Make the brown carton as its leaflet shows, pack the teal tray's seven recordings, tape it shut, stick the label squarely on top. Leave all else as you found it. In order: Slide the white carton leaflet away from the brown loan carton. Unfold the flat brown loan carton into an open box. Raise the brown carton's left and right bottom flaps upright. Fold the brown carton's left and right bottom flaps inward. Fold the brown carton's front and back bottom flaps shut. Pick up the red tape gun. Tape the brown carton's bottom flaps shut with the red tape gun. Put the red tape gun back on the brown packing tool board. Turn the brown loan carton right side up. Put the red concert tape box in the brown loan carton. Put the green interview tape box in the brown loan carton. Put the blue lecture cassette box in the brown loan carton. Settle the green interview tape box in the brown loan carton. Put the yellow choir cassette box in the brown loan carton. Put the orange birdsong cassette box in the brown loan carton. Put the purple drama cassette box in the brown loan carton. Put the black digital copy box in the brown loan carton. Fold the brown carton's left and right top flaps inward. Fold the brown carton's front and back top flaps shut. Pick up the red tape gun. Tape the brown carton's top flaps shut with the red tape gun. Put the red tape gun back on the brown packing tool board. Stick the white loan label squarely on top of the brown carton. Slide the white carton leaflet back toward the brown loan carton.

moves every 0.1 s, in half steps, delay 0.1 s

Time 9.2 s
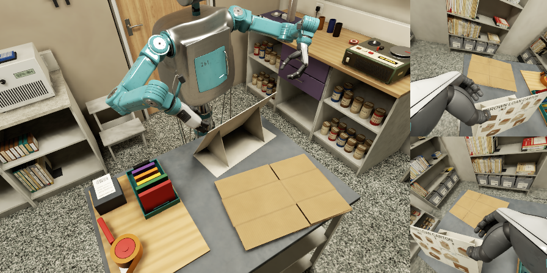C544 R487655433532562571554550432034t515522624i521571625m504571625e408645458 L582655508421558480446449567034t515478624i521429625m504429625e602649600

hold
hold
hold
hold
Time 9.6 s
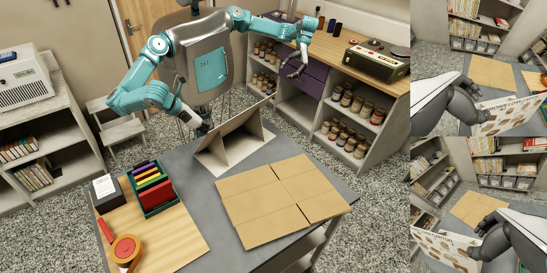C544 R488654433532562572554550432034t515522624i521571625m504571625e408645455 L582655509421558480446450567034t515478624i521429625m504429625e601649600

hold
hold
hold
hold
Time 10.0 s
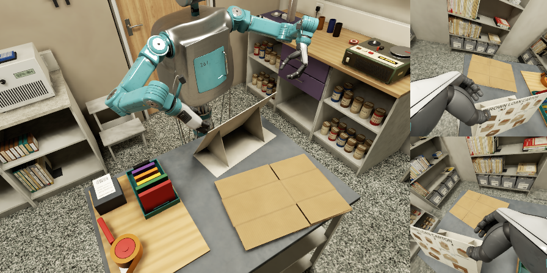C544 R488654433532562572554550432034t515522624i521571625m504571625e408645455 L582655508421558480446450567034t515478624i521429625m504429625e601649600

hold
R500502500 L500502500
R500514500e504518499 L500514500e498522494
R500532500e506538498 L502532499e497544490
R502542499e505550496 L499542498e499556490
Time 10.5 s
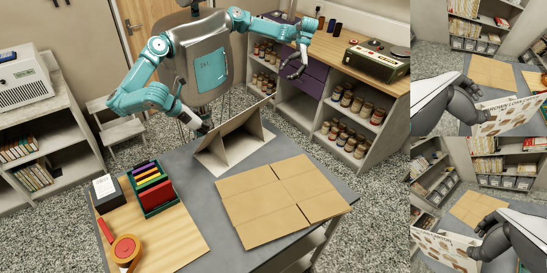C544 R488657433532562572554550432034t515522624i521571625m504571625e408646455 L582658509421558480446450567034t515478624i521429625m504429625e600651599

R502536499e503544497 L499536498e502550491
R500522500e503530497 L501522502e500536494
R498506501e502512499 L501506502
hold
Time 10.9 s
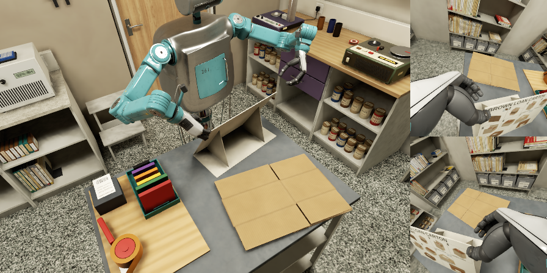C544 R488663433532562572554550432034t515522624i521571625m504571625e408655454 L582664508421558480446450567034t515478624i521429625m504429625e600661598

hold
hold
hold
R505530509 L491530498
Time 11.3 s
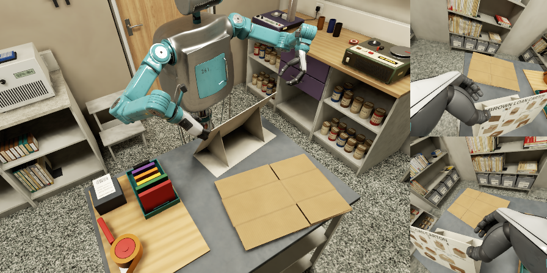C544 R488663433532562572554550432034t515522624i521571625m504571625e408656455 L582664508421558480446450567034t515478624i521429625m504429625e600661598

R508560519 L485558498
R509576524 L482574497
R510572526 L482570495500502500500
R514560531 L470558492
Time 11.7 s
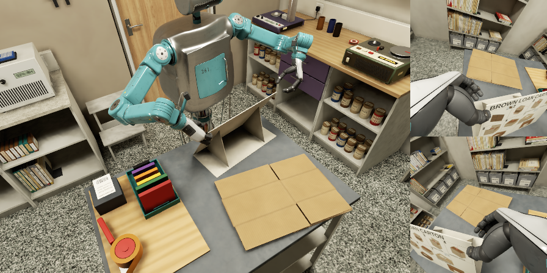C544 R489674436532562572554550432034t515522624i521571625m504571625e406659457 L579675508421558480446449567034t515478624i521429625m504429625e598666600

R517544537500502500500 L460544491
R518536540 L455534489
R516532539 L457530490
R512522526 L473520494
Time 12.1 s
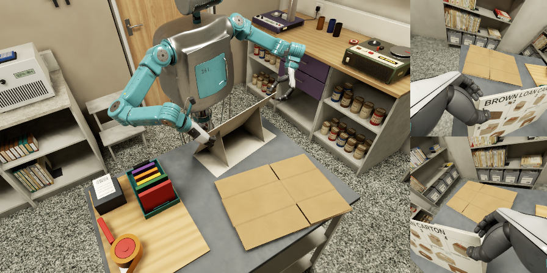C544 R493684444532562571553550432034t515522624i521571625m504571625e403663460 L571684506421558481447449568034t515478624i521429625m504429625e596671601

hold
hold
Rt500502500i500498500m500497500 L500500500t500498500i500502500m500503500
Rt500504500i500495500m500495500 Lt500495500i500504500m500505500
Rt500504500m500495500 Li500504500m500505500
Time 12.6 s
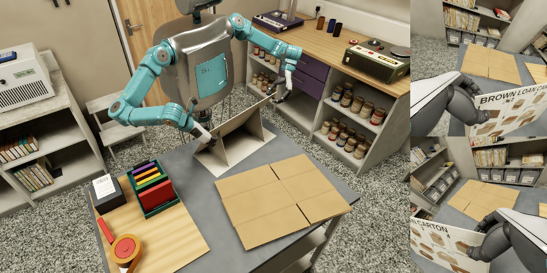C544 R494686446533562571553550432033t515522624i521571625m504570625e402664461 L569686505421558481447449568033t515477624i521429625m504429625e595672600

Rt500504500i500495500m500495500 Lt500496500i500504500m500505500
Rt500504500i500495500m500495500 Lt500496500i500505500m500505500
Ri500495500m500495500 Lm500505500
Rt500504500i500495500m500495500 Lt500496500i500505500m500505500
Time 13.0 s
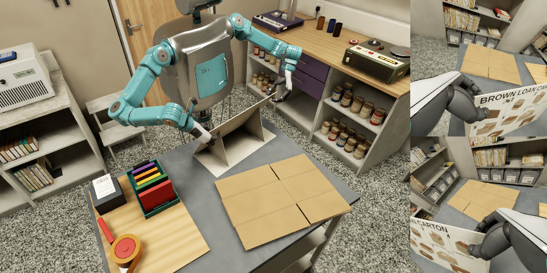C544 R494686446533562571553550432022t516527624i521565625m504564625e402664461 L569686505421558481447449568021t515472624i521434625m504436625e595672600

Rt500504500i500495500m500495500 Lt500496500i500505500m500505500
Rt500504500i500495500m500495500 Li500505500m500505500
Rt499504500i500495500m500495500 Lt500496500i500505500m500505500
Rt499504500i500495500m500495500 Lt500496500i500505500m500505500
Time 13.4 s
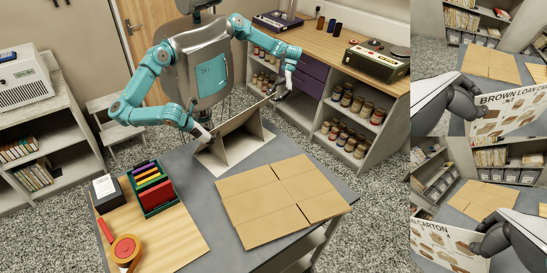C544 R494686446533562571553550432011t516532624i521558625m504558626e402664461 L569686505421558481447449568011t516467624i521440625m504442625e595672600

Rt500504500i500494500m500494500 Lt499496500i500505500m500505500
Rt500504500i500495500 Lt499496500i500505500m500504500
Rt500504500m500499499 Lt500496500i500505500m500500499
Rt500504498i500496498m500497498 Lt500496499i500503499m500502499
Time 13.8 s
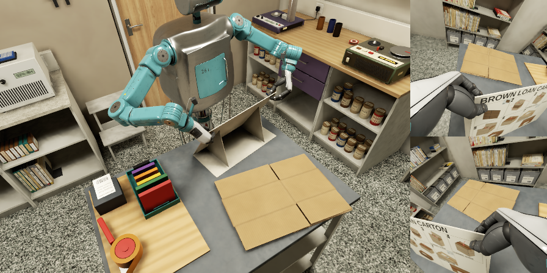C544 R494686446533562571553550432001t515536624i521552626m504552626e402664461 L569686505421558481447449568001t515463624i521446626m504447626e595672600

Rt502514495i499490496m500494497 Lt501487495i499508496m500506497
Rt503522491i498485493m501491496 Lt503478491i499514493m500509496
Rt503524489i498484492m501491495 Lt503476489i499515492m501509495
Rt503525489i500484492m501491495 Lt503476489i498516492m501510495
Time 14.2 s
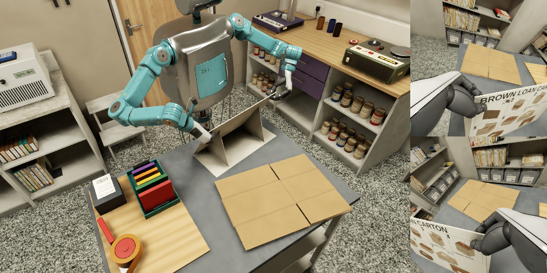C544 R494686446533562571553550432000t515538624i520550625m504551625e402664461 L568686505421558481447449568000t515461624i522449625m504448625e595672600

Li495514493
Lm500509496
Li498515493
hold
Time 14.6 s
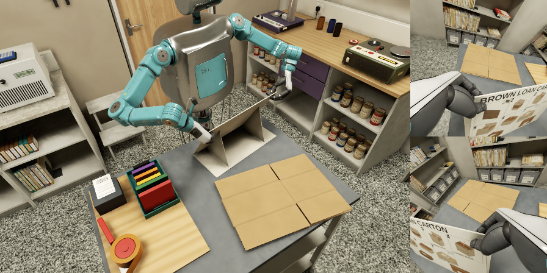C544 R494686446533562571553550432000t515538624i519550625m505551625e402664461 L568686505421558481447450568000t515461624i520449625m503448625e595672600

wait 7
R492490507 L500494500
R482484516500504500500 L499488502
R469486528500508500500 L487486506500506500500
R457494536500510500500 L476490511500512500500
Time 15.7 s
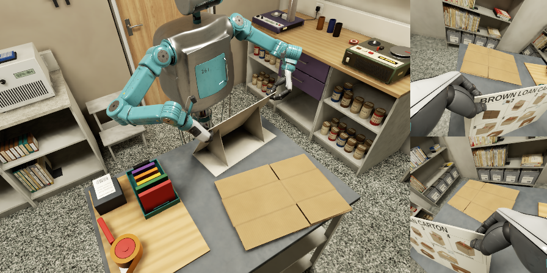C544 R493684448533562571553550431000t515538624i519550625m505551625e400663462 L568685505421558481447449568000t514461624i520449625m503448626e595672600

R452498542500510500500e431454535 L471494515500516500500
R455498545501510502500e445494546 L471498515500516500500
R458498546502512501500e460532556 L474502512500514500500
R456500542502512499500e469548562 L480506508501510502500
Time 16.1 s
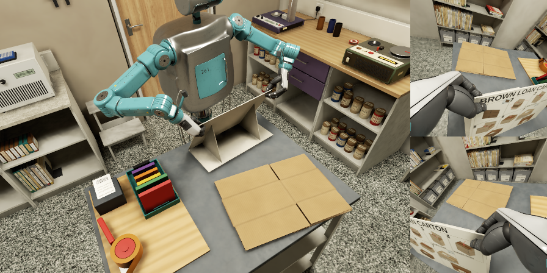C544 R484684456538563568547550427000t515538624i519550625m505551625e387656469 L563684508420558488453450573000t514461624i520449625m503448625e595672600

R466508531502508499500 L485510505501506502500
R482516518t502520492i501487494m499492496 L494512502t503480492i500512495m501508496
R495512506t500508498i501495498m500497499 Lt501492497i500505498m501503498
R498506501501500502500t500499500i499500500m501500500 L502504501500500500500t500501500i500499500m500499500
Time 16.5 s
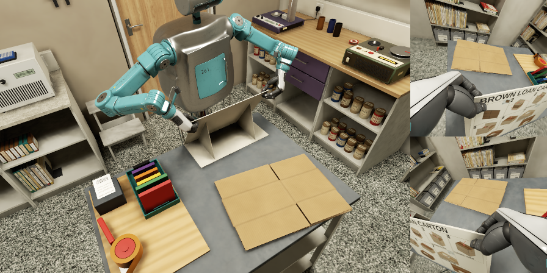C544 R477685462543562566543550425000t515538624i520550625m505551625e383665480 L560685510419558492457450575000t514461624i520449625m503448625e594673600

Rt500499500i498501500m501501500 Lt500501500
Rt500499500i499502500m500502500 Lt500501500i500498500m500498500
Rt500499499i499502499m500503499 L500500500t500502500i500498500m500497500
Rt500495500i499506500m500507500 Lt500505500i500494500m500494500
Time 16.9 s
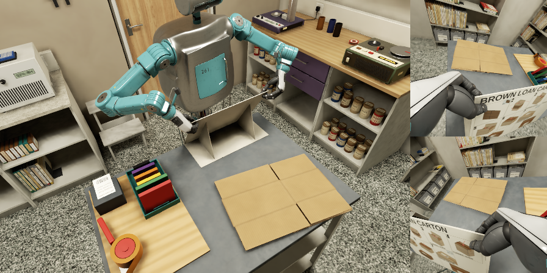C544 R477686463542562566542551425002t515536624i519552625m506552626e383665480 L560686510419558492457450575001t514463624i520447625m503447626e594673600

Rt500489500i500514501m500513500 Lt500510500i500489500m500488500
Rm499511500 Li501488500m500488500
Rt500495500i501509500m499508500 Lm501492500
Ri502504500 Lt501502500
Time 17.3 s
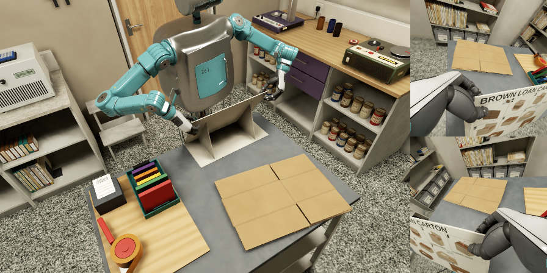C544 R477686463542562566542551425022t515527624i519564626m505564625e383665480 L560686510419558492457449575020t514472624i520437625m503436625e594673600

Rt500501500
hold
Ri501500500
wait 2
R499498498 L502498499
R491484484 L520486502
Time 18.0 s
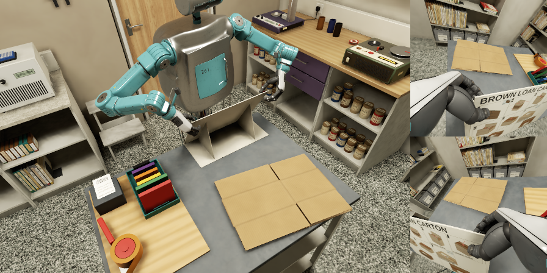C544 R477686463542562566542551425026t515526624i521567626m505567625e383665480 L560686510419558492457450575026t515474624i521433625m504432625e594673600

R480470468 L541472504
R473460458 L552464505
R473460458 L552464505
R483474472 L535476504
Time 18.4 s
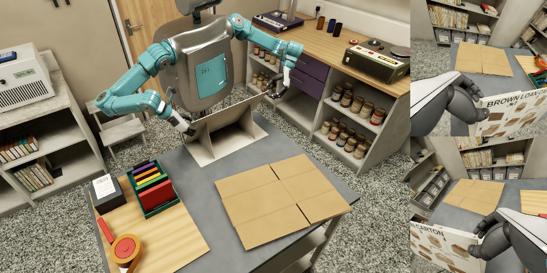C544 R474681457542562566542551425026t515526624i521567626m505567625e383663479 L567681510419558492457450575026t515474624i521433625m504432625e596670600

hold
L502498499
R500500500
hold
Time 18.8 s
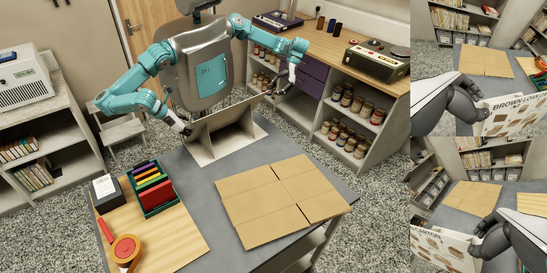C544 R471677454542562566543551425026t515526624i521567626m505567625e383661477 L571678511419558492457450575026t515474624i521433625m504432625e597668600

R503490482t500504500i500494500m500495500 L511492488
R510472449502502499500 L537478464502498499500
R514466435504504499500t500504500i500494500m500495500 L549474456
R508480458t500504500i500495500m500495500e517484474 L531484470
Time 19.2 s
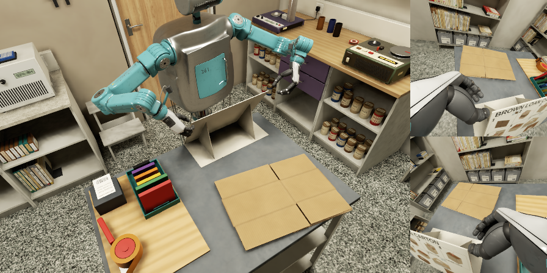C544 R473673447543561566542551425018t515530624i521562626m505563625e384657474 L576675506419558492456449574026t515474624i521433625m504432625e598667596

Re523534493
R499498502t500504500e527558500 L499498502499498498500
Rt500501499i500498499e531556499
Rt501507498i500495498m500497499e535556498
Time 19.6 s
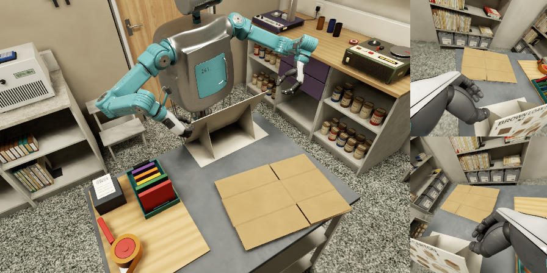C544 R473672444544561566541552425010t515534624i521558626m505559625e388659471 L578674504419558492456449574026t515474624i521433625m504432625e598665592

R506502494504504501500t500499500i500500499m499500500e538548495 L505508490502496499500t500496501i500502501m500504500
R520506483520518498500t500504499i500498499m500499499e533528490 L515530468505488494500t500495501i500508501m500505500
R534512473539532497500t501508498i499495499m500497499e528512487 L525554444509478489500t500494500i500504500m500505500
R544520472548538498500t501513496i499492498m500496498e527510486 L526572436512472484500t500494500i500506500m500506500
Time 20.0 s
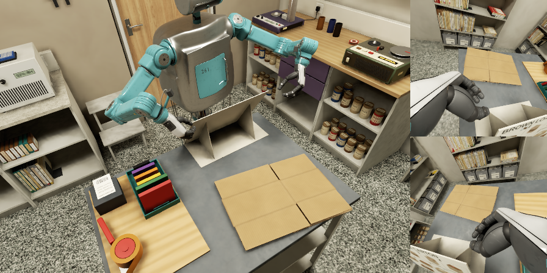C544 R476672442550554568536559427005t516537623i521555624m504558625e395669470 L580678500421561489450449570018t515470625i521437626m504436626e598666590

R552528478548538500500t501509497i500495498 L527578437511470482500t500495499i500504499m500502500
R559534486549538504500t499493503i501506502m500503502 L527582444510472478500t500499500i500501500m500501500
R566540490548538506500m500504502 L528580448507474475500t500499500i500501500m500501500
R574548494548536513500 L531582449505476469500m500502500
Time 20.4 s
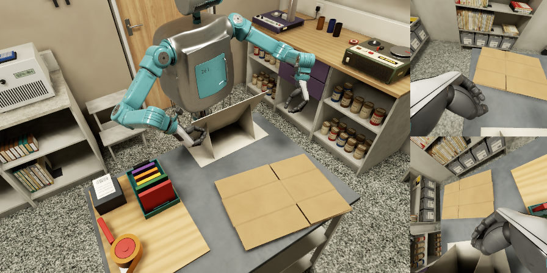C544 R488677438568530567517582445001t515540623i521555625m504556625e401671467 L587694487433572480431452554010t515466625i521441625m504439626e595668582

R577556500547534517500 L533582450502476464500
R581562505544532520500 L537580449500480458500
R580568509539530524500 L539576450496486453500
R574572509532528530500 L541570448491492448500
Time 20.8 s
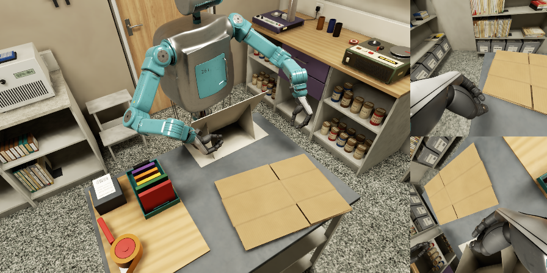C544 R505689437580519557497596474008t515535625i521558626m504558625e413677464 L595711476457586473414471543008t515465625i521441626m504441626e590672574

R568578504525528534500 L541562448487500443500
R560582497517530537500 L535548450486510441500
R550586485510530539500 L530536453485520444500
R537584470501532539500 L520526456486528448500
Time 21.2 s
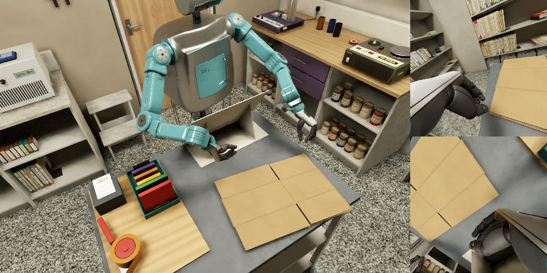C544 R518706437584530545470595494008t515535625i521558626m504558625e428680462 L604723466491593465412509546008t515465625i521441626m504441626e584676568

R525578453493534540500e562502498 L513520461489534449500e488504487
R512566436484536538500e558498497 L506514465494540452500
R500554423479536535500e550488493 L503510470499544454500
R492540412474536531500 L501512475502544460500
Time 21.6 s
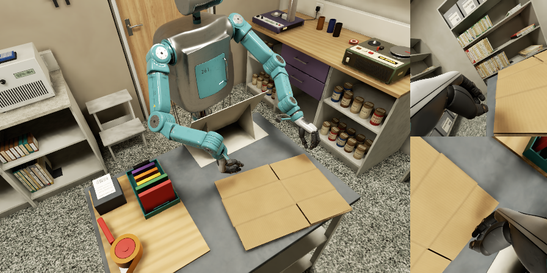C544 R523722425581554522444583500008t515535625i521558626m504558625e441681461 L607727457514590459435539565008t515465625i521441626m504441626e582677565

R488526418474532525500 L501510481504540465500
R491512448484518515500 L499506490504524480500
hold
hold
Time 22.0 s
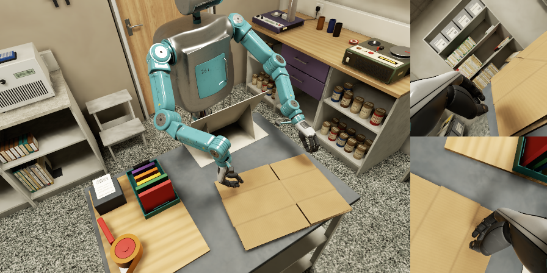C544 R521728411574567501433574500008t515535625i521558626m504558625e448677459 L608728454522588457460548578008t515465625i521441626m504441626e581676563

hold
R498534494 L499536496
R497564489 L497568490
R498566492 L496570493
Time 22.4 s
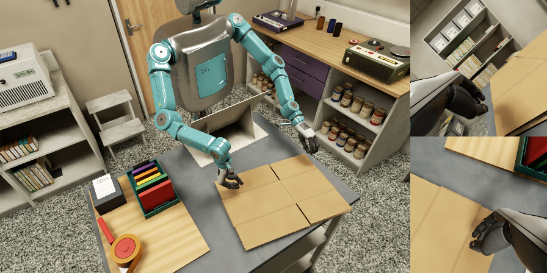C544 R520732411574568501432574500008t515535625i521558626m504558625e449677460 L608733454522588457460548578008t515465625i521441626m504441626e580676562

R499542496 L497544497
R498520501 L499520502
Rm500506503
Rm500509504
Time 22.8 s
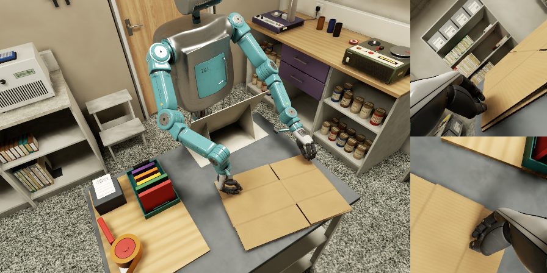C544 R520738410574567500433574499004t515535625i521557625m504551622e451678461 L607740453522588457460548578004t515461624i521441626m504441626e571681556

Rm499511505 Lt500505501
Rm499512505 Lt500506501
Rm499514505 Lt500507502
Ri499502500m499515506 Lt500508502
R501512502m500516506 L495506506500502500500
R495512504500496500500m500517506 L485508519499504498500t501509502
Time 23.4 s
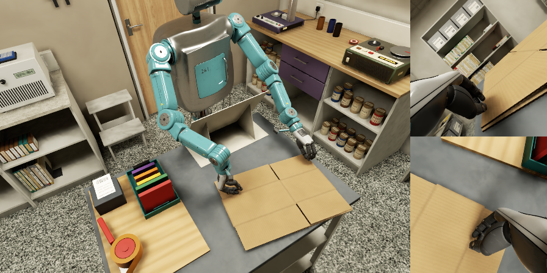C544 R520738410574568500432574499006t515535625i521558625m504552623e451678461 L607740453522587457460548578004t515461623i521441626m504441626e571681557

R491512505500492500500m500518505 L476508530498506499500
R486512508502490499500i501500500m499519505 L469506536498508501500t501511503
R481514508502492499500m499520505 L469506536498508501500t501512503
R481514506500492500500m499520505 L469508536499508498500t500513503
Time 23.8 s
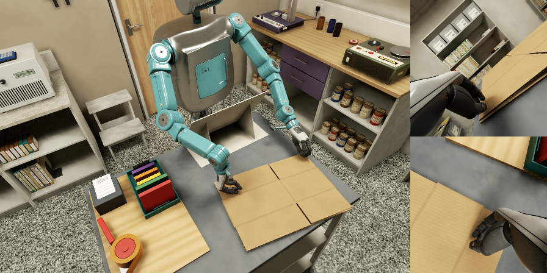C544 R519738410574567504433574496007t515535625i521559625m505554624e450679461 L602739459520587454464550579004t515461623i521441626m504441626e575684565

R481514508501490502500i500499500m498520505 L469508535499508498500t500514503e514512548
R481514508501490502500m498521506 L469508535500508500500e514508546
R481514508502490501500 L469510536498508501500t500515504e510510545
R481512508502490501500 L470502532498508499500t500499500e507510544
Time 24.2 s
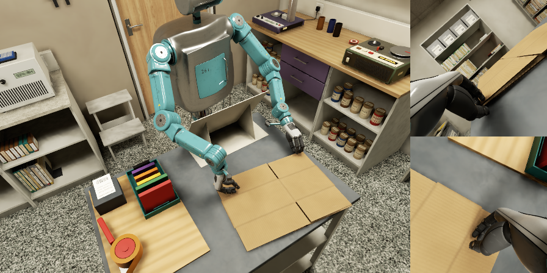C544 R517738411574567509434574491008t515535625i521558625m504558625e447679461 L596740466519586452469551580014t515471626i521441626m504441626e578687575

R481514508501490502500 L469504535498508499500t500496500e505510543
R482514510501490502500 L468502533498508501500t500496499e502510541
R482512510501490502500 L470500532498510499500t500497499e501508539
R482512510502490501500 L469500530498510499500t500497499
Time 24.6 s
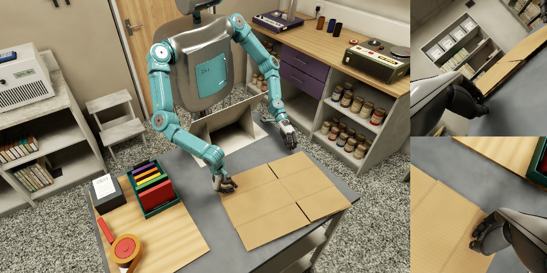C544 R514738413573567514434574486009t515535625i521558625m504559626e445679461 L589740473516585449474553581010t515467625i521441626m504441626e579689584

R484512509502490501500 L469500530498508499500
R484514509500488500500 L469500530498508501500
R484514509500488500500 L469500530498508501500
R484512509502490501500 L468502531498508499500
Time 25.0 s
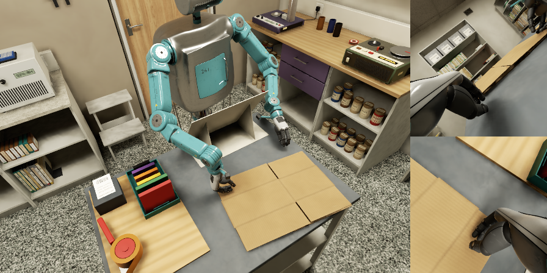C544 R513738414572567519436574481009t515535625i521558625m504559626e443680461 L583740479513584447479554581008t516465625i521441626m504441626e579690592

R486506508502492501500 L475488522498506499500
R490496507m499516504 L490466509
R493486504m499514503 L515444500503498495500t500505500i500495500m500495500
R497478503502498499500m499510502 L542434494506492486500t500511500i500489500m500489500e551448489
